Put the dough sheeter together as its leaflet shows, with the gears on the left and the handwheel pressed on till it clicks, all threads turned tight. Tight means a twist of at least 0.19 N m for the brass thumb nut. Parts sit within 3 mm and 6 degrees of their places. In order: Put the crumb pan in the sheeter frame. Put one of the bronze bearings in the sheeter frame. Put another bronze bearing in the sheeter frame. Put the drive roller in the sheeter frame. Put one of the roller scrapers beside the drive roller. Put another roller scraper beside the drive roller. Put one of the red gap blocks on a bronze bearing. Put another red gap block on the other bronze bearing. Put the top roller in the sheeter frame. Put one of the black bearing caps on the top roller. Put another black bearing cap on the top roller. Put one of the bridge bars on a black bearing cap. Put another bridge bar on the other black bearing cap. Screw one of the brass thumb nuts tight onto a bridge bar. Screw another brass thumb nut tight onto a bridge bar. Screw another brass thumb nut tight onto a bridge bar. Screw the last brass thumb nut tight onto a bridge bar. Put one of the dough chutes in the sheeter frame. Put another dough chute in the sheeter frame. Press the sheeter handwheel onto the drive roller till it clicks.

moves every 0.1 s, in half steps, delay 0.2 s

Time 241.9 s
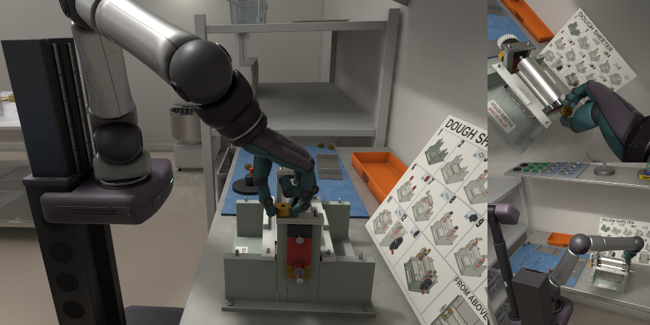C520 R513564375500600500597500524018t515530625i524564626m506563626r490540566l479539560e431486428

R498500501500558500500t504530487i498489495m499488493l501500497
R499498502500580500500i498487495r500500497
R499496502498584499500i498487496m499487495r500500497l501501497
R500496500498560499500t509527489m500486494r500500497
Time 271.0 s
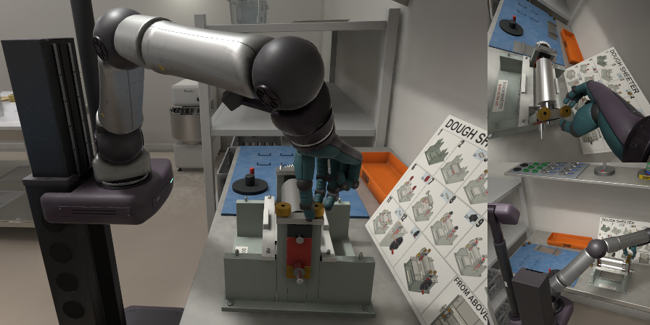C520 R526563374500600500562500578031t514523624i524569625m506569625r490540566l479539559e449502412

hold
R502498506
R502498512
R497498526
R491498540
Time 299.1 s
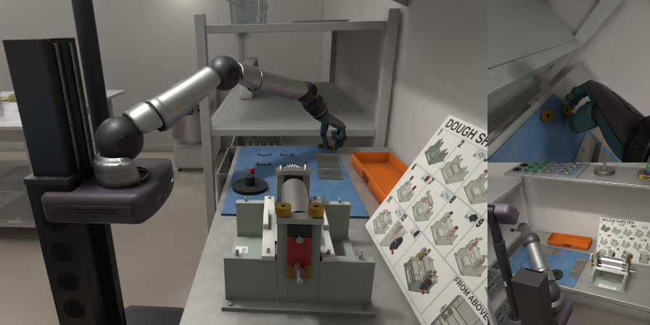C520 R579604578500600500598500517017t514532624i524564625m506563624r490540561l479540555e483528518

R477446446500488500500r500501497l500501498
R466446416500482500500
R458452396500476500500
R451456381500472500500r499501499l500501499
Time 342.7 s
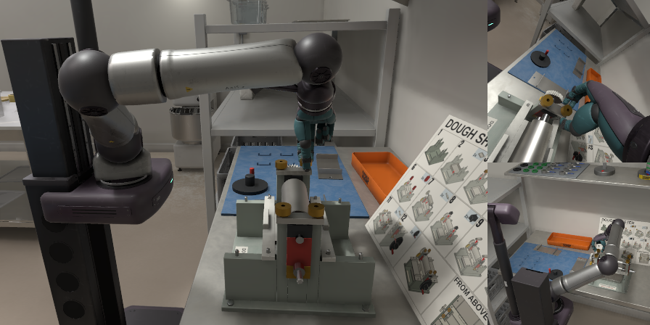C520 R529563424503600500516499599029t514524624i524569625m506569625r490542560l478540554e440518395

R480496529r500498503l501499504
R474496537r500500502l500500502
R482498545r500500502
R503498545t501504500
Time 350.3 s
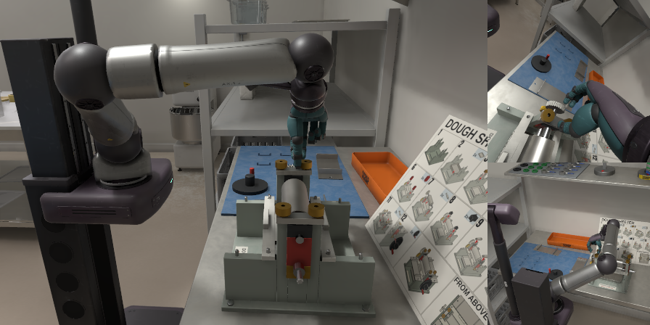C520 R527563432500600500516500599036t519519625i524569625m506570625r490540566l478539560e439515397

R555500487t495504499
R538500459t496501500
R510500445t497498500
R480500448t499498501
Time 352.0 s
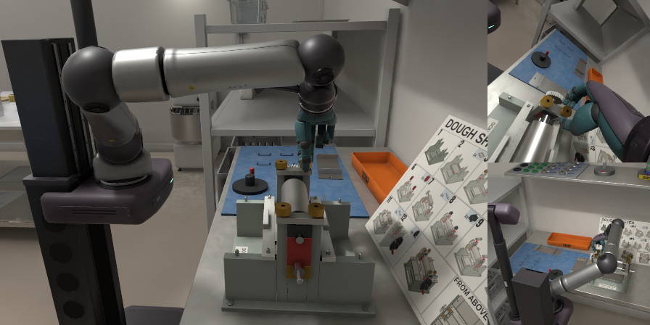C520 R529563424500600500516500599018t515529625i524562626m507562626r490540566l478539560e441517396

R498500501498530501500t502516495i498491497m499492496r500500498l501500498
R498500501500560500500t503526489i497485494m499487493r500500497
R498498501500584500500t503529488i497484494m499486493r500500497l501500497
R498498501500594500500t504529488i497482493m499485493r500500497
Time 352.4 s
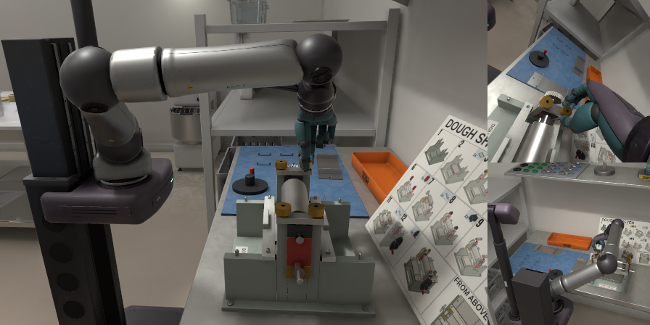C520 R530563424500600499524501597017t515530625i524562626m506562625r490540565l479539559e440517396

R499498502500596500500r500500497l501500498
R498498501499592498500m500486494r500500497l500500498
R498498501499566498500r500500497l500500498
R498498501499536498500
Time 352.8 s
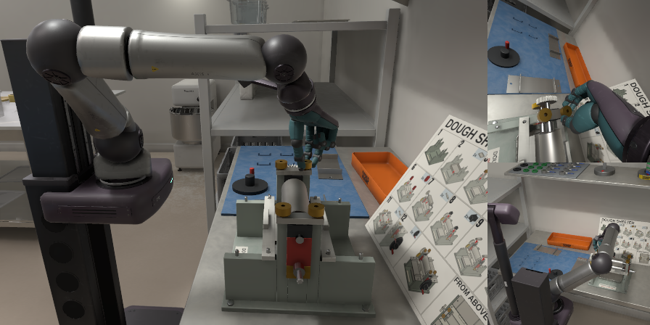C520 R529563424499600499570501572015t514531624i523562626m505560625r490540561l479539556e427507401

Rr500501497l500501498
hold
hold
R496498501500534500500r500501499l500501498
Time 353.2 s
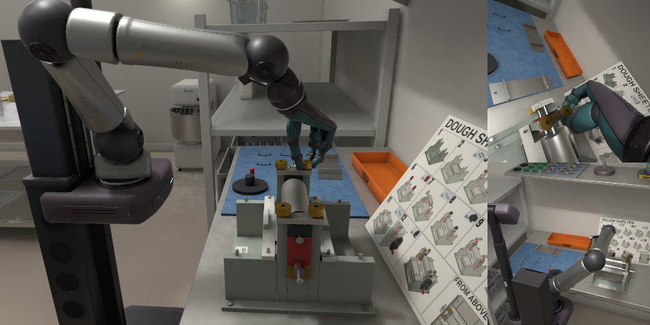C520 R530563424499600500584501555015t514531624i523562626m506561625r490541558l478540553e421499408

R496498501500566500500
R497498503499590498500
R499498502499598498500r500501499l500501500
R499500502498600501500
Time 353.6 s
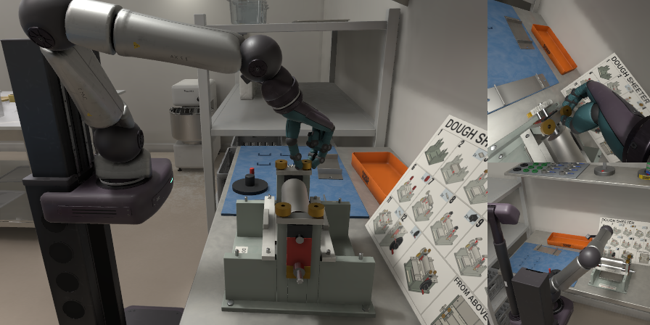C520 R529563424499600500596501529015t514531624i523562626m506561625r490541557l478541551e419490419

R499500502498596501500
R498498501499570498500
hold
R498498501499514498500
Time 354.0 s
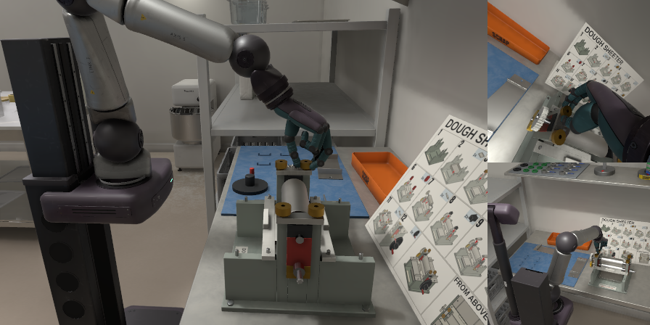C520 R530564424499600500598501481015t514531624i523561626m506561625r490542556l478542551e422479441

R498498501
hold
hold
R498498501500504500500
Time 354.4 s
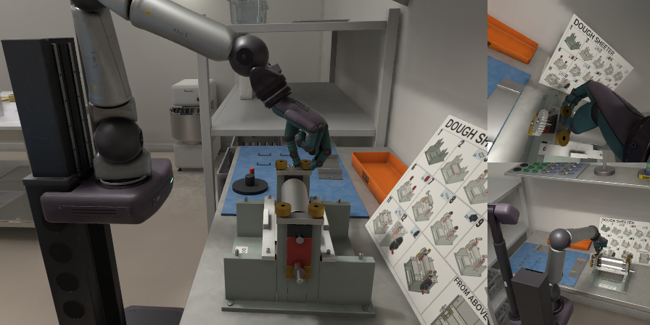C520 R529563424500600500596500471015t514531624i523561626m506561625r490542556l478542551e423477449

R498498501500530500500
R496498501500558500500
R497498503500580500500
R498498501500592500500
R498498501498596499500e538506495
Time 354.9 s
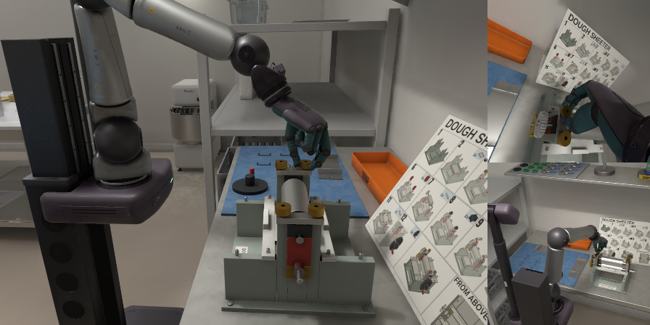C520 R529563424499600500588501453015t514531624i523561626m506561625r490542556l478542551e426476455

R498498501498598499500
R498496501498578499500
R498496501498548501500t507529488r499501500
hold
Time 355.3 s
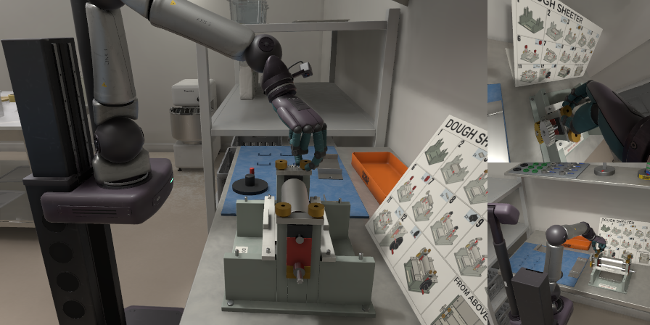C520 R530563425500600500552500414015t513531624i524561626m506561625r490542556l478542551e432477454

hold
R498498499500502500500
hold
hold
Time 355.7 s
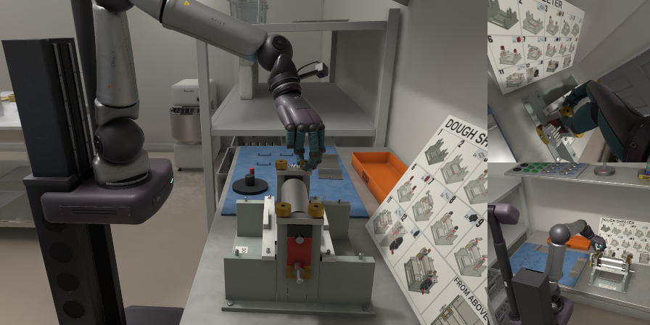C520 R530563425500600500539500408015t513531624i524561626m507561626r490543556l478542551e434478453

hold
hold
Rt509529488m499485493
R497498497
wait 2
R498496499500534500500
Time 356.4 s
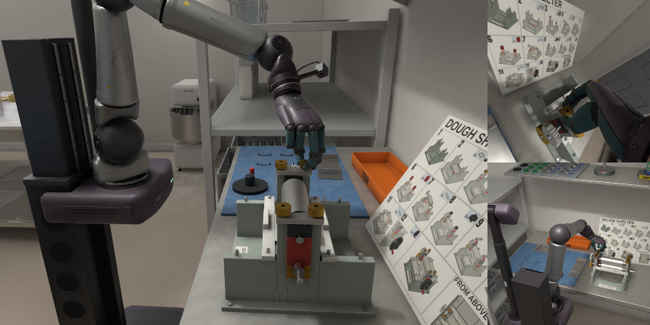C520 R529563424500600500539500408015t514531624i524561626m507561626r490543556l478542551e434478453

R498496499500566500500
R498498499500590500500
R498498499500598500500
R498498499500602500500t510530488e588534473
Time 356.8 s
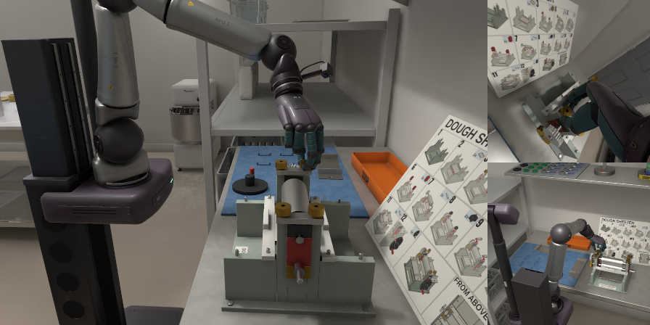C520 R529563424500600500519500402015t513531624i524561626m507561626r490543556l478542551e441479450

R496498499498598501500
R494498500498570501500t510530488i498486495m498483492
hold
R492498500501514502500
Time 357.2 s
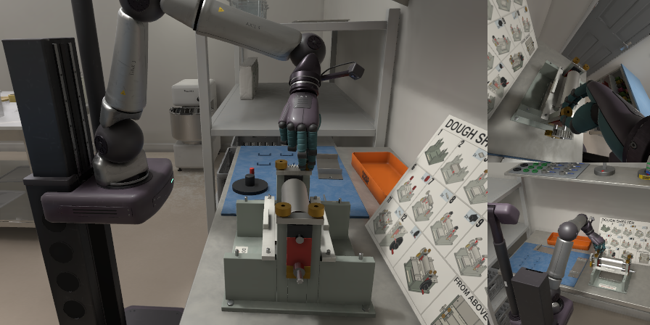C520 R530563424500600500464500407015t515530624i523558625m507562626r490543556l478542551e454485447

hold
hold
hold
R494498500500536500500
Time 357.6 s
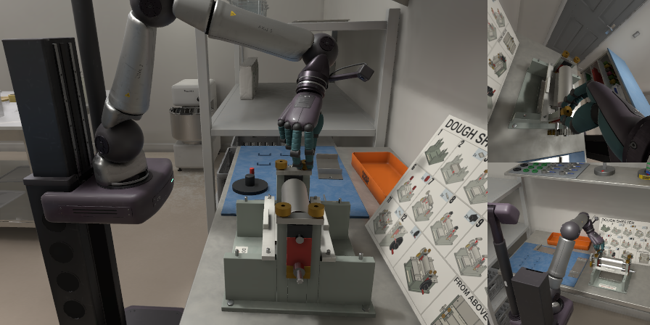C520 R530563424500600499455499411013t515531624i525558625m505561626r490543556l478542551e455485447

R494498500500564500500e548530485
R496498499500562500500
R494498500500538500500
hold
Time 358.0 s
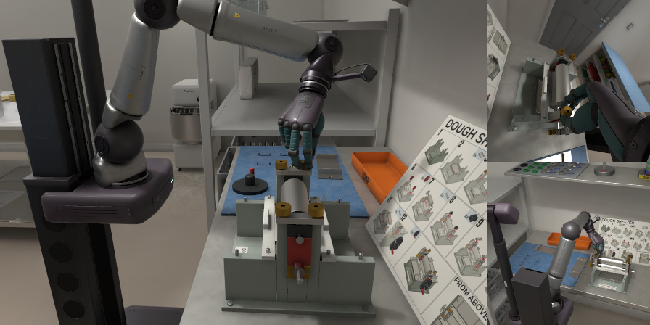C520 R530563424500600499442499419013t514531624i526558625m505561626r490543556l478542551e459487446

hold
R494498500t512529488
hold
hold
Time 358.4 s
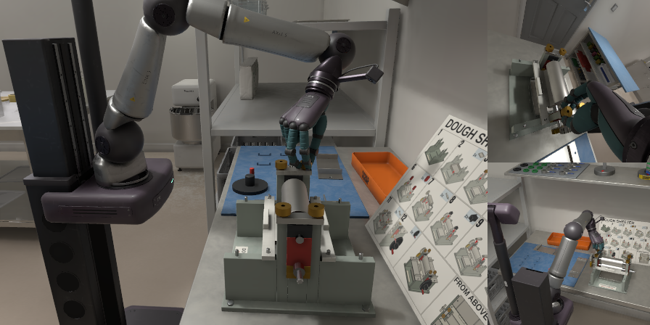C520 R530563424500600499430499429013t512531624i526557625m505561626r490543556l478542551e462489445

R498498501500500500500
Rt514529488m500485493
hold
hold
R498498501500500500500
Rt514529488i495487494m500484492
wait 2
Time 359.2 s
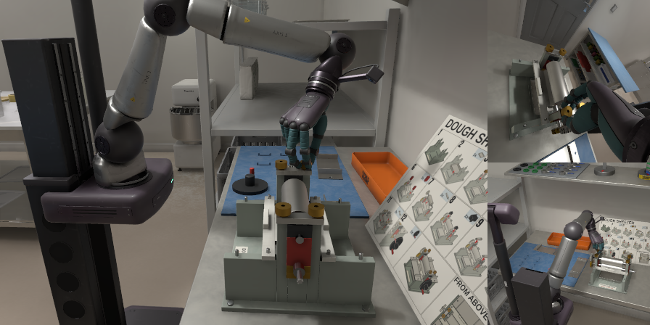C520 R530563424500600498430499429013t512531624i526557625m505562626r490543556l478542551e462490445

Rt502525490i497487495m501481492
Rt491513495m501486494
R500498508
Rt491509495m500487493
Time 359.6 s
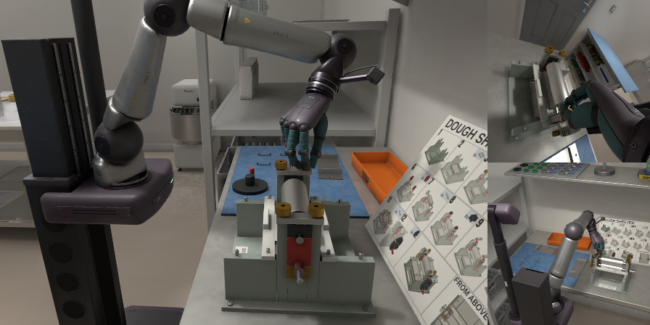C520 R529563423499600498429498429000t528549618i522556624m505557625r490543556l478542551e462490445

Rt492506496i499490496m500489494
R497498509504500499500t492493501i500500499m501498497r500499504l501498502
Rt490478505i501512501m502509500r501497506l501498506
Rt489473506i501516502m502513501r500499505l501498507
Rt487470507i501512502m501512502r500500502
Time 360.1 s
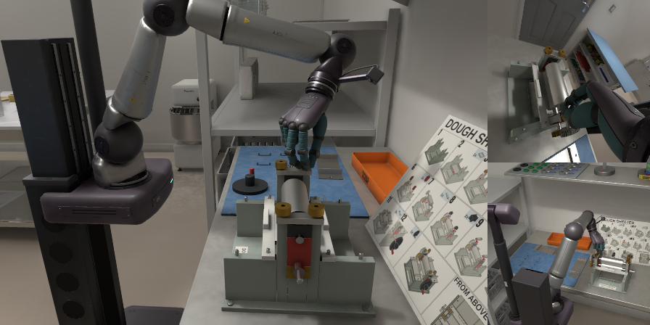C520 R529563423500600498429498430000t528548618i523557624m505558624r490542558l478541553e462489444

Rt485468506i500505500r500500502l500499503
Rt483467506m500501500r500500502
Rt481465505r500500502
Rt486484501r500500502
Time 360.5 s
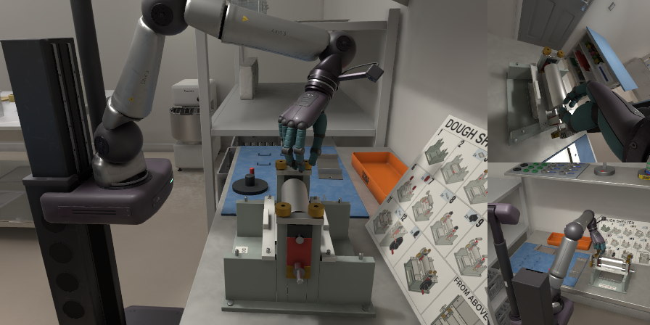C520 R529562422500600498428499431019t525536620i523571626m506571626r490541563l478539559e462489445

Rt501507500i500499500
R498498499502476499500t506514500
R498500499502436499500t506513500r500499501
R498500501500398500500t503507500
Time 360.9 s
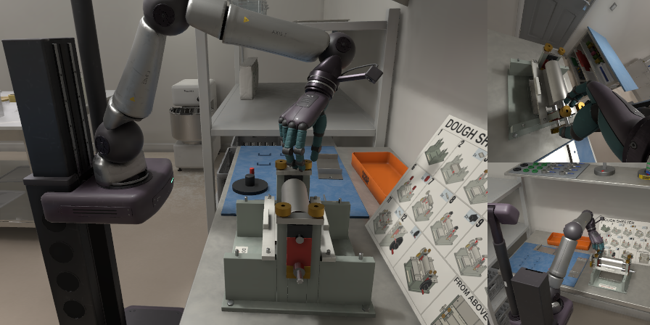C520 R529563424500600499429499429041t510514625i523570626m506570625r490541565l478539560e461489445

R496498501500376500500e401452520
R496498501498368501500
R498498501500366500500
R498498501498388501500
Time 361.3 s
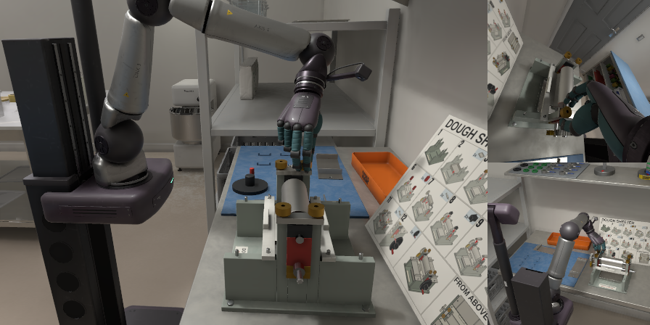C520 R529563424500600500477500403031t514524625i523570626m506570625r490540566l478539560e447482448

R498496501498430501500
R498498501
hold
hold
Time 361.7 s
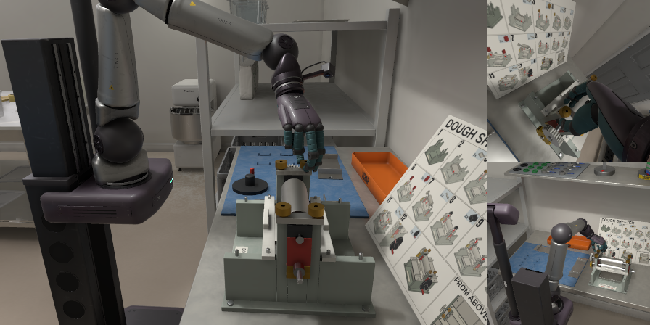C520 R529563424499600499534500406031t515524625i523570626m506570625r490540566l478539560e435478452

hold
R498498499501500498500t500506500i501493500m500494500
Rt500512500i501488500m500488500
Rt500505500i500495500m500496500
R498498501502504499500t501508497i499497498m500498498r500501499l501500499
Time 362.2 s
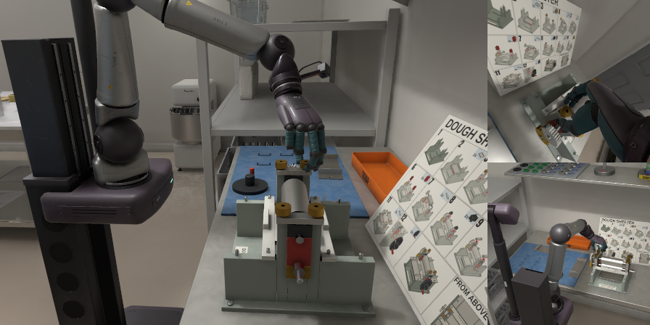C520 R529563424500600500536500407024t515527625i524566626m506567626r490540566l478539560e435478453

R498500499502528499500t502519493i498493496m500495496r500500497l501501498
R498498499502556499500t503528488i498487495m499489494l501500497
R499498498500580500500r500500497l501500497e567522471
R499496498498584501500t505527489i497486495m499489496r500500497
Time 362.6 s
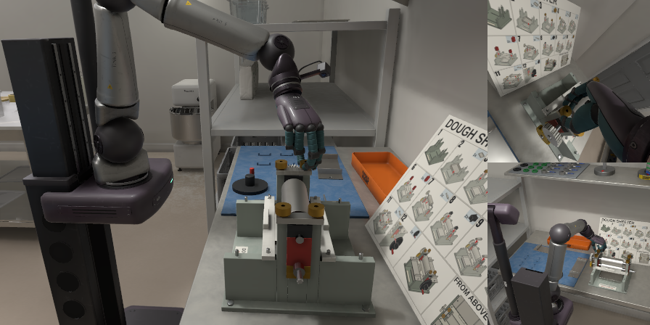C520 R529563425500600501528501404016t514531624i524563625m506562624r490540564l479539558e438478452

R497496497498562501500t507526490i497486495m500489496r500500497l500500498
R497496497498534501500t510526490r500500497l500500498
R495496497500514500500t512526490l500500498
Rt513527489r500501497l500501498
